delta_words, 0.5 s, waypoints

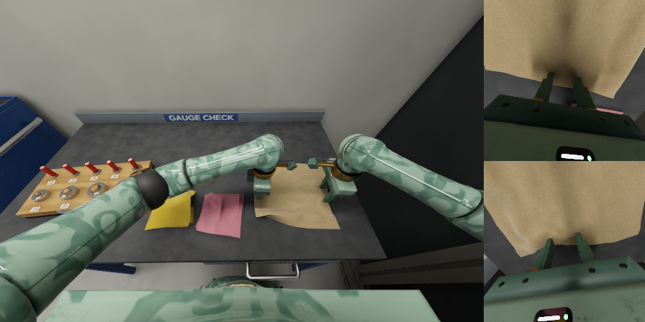R 283 498 253, 0 100 0, 7 0 100, 41. L 61 509 268, 0 100 0, -8 0 -100, 38. Base. Head 0 52. Camera 1343, 0 79 62, 100 0 0

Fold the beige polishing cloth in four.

R right 4 down 13 near 1 tipaway 0 close 3 L down 2 tipaway 0 close 1 B500500500 E497499
